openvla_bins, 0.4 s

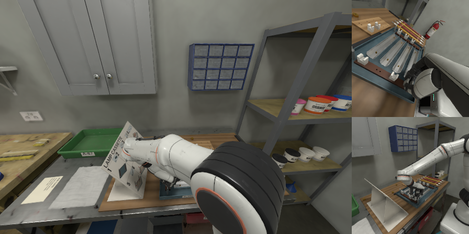R -46 347 636, -2 88 48, 100 0 4, 9, tips 22 50 176, 33 80 178, 10 81 177, -14 61 79, -31 59 72. Base. Head -5 28. Camera 680, 0 -89 -46

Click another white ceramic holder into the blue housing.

129 131 130 126 125 126 0 128 128 128 128 128 128 128 128 128 128 128 128 128 128 128 128 128 128 128 128
